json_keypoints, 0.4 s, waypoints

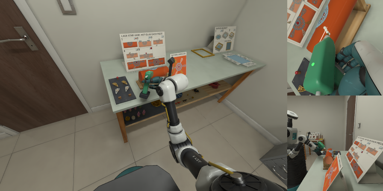R 589 -233 131, 61 69 -38, 49 -71 -50, 53, tips 13 7 124, 21 74 126, 4 75 126, -13 73 122, -28 68 109. Base. Camera 163 -33 506, 62 -27 -74, -34 -94 6
{"arm": {"points": [515.8, -315.8, 176.4, 571.1, -206.7, 148.7, 606.9, -258.4, 112.3], "thumb": [13.0, 6.5, 124.3], "index": [20.7, 73.6, 126.2], "middle": [4.1, 74.7, 125.9], "ring": [-13.4, 73.2, 122.3], "little": [-27.9, 68.3, 109.2]}, "base": [0.0, 0.0, 0.000]}

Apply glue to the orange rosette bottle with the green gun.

{"arm": {"points": [503.4, -376.9, 180.4, 589.8, -295.6, 140.4, 609.4, -359.4, 116.1], "thumb": [15.1, 9.8, 123.8], "index": [20.7, 72.5, 126.0], "middle": [4.2, 73.7, 125.6], "ring": [-12.6, 72.8, 121.1], "little": [-27.9, 74.9, 109.2]}}
